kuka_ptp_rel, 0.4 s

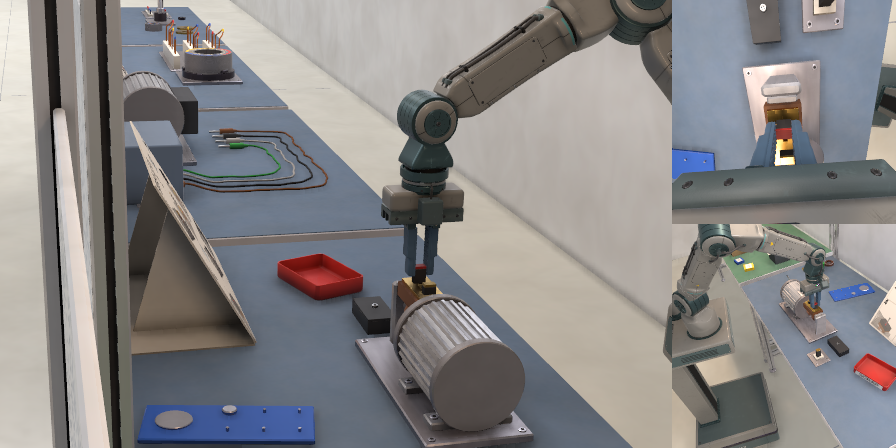R joints 49 39 51 100 -34 58 -86, 559 -113 1002, 0 0 -100, -98 -18 0, 17. Torso joints 551. Base. Camera 809 1425 1570, -8 -95 -31, -100 7 3

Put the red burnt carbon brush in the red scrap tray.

PTP_REL {A1 0.53, A2 -1.01, A3 0.70, A4 -0.47, A5 0.96, A6 1.19, A7 -0.69}
GRIP(0.0)
